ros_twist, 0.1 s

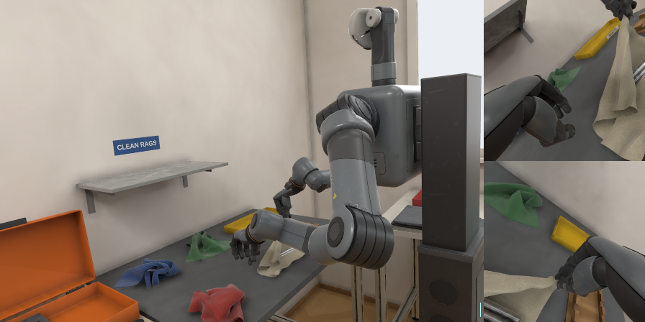R 456 -52 107, 0 -1 -100, 99 -12 0, 0, tips 15 42 124, 24 49 125, 6 47 124, -13 48 121. L 406 215 59, 28 -10 -96, -91 30 -30, 19, tips 16 -29 123, 25 -65 124, 6 -65 124, -14 -66 121. Base. Camera -297 928 502, 69 -71 -13, -72 -69 -8

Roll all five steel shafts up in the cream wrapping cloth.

right_twist: {linear: {x: 0.000, y: 0.000, z: 0.000}, angular: {x: 0.00, y: 0.00, z: 0.00}}
right_gripper: {position: 0.000}
right_thumb: {thumb_x: 0.000, thumb_y: 0.000, thumb_z: 0.000}
right_index: {index_x: 0.000, index_y: 0.000, index_z: 0.000}
right_middle: {middle_x: 0.000, middle_y: 0.000, middle_z: 0.000}
right_ring: {ring_x: 0.000, ring_y: 0.000, ring_z: 0.000}
left_twist: {linear: {x: -0.013, y: -0.032, z: -0.014}, angular: {x: 0.02, y: 0.09, z: 0.55}}
left_gripper: {position: 0.020}
left_thumb: {thumb_x: 0.000, thumb_y: 0.000, thumb_z: 0.000}
left_index: {index_x: 0.000, index_y: 0.000, index_z: 0.000}
left_middle: {middle_x: 0.000, middle_y: 0.000, middle_z: 0.000}
left_ring: {ring_x: 0.000, ring_y: 0.000, ring_z: 0.000}
cmd_vel: {linear: {x: 0.000, y: 0.000}, angular: {z: 0.00}}
